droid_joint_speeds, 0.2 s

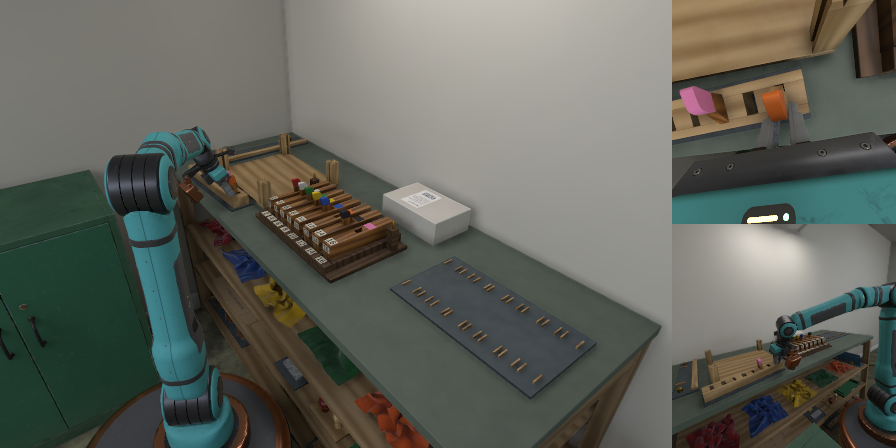R joints -65 -1 108 -24 62 -112, 391 530 920, 41 5 -91, 12 -99 0, 14. Base. Camera -12 -847 1610, 45 73 -51, 85 -53 -1

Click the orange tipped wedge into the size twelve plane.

[-0.02, -0.03, -0.09, 0.02, 0.12, -0.04, 0.74, 0.000, 0.000, 0.00]
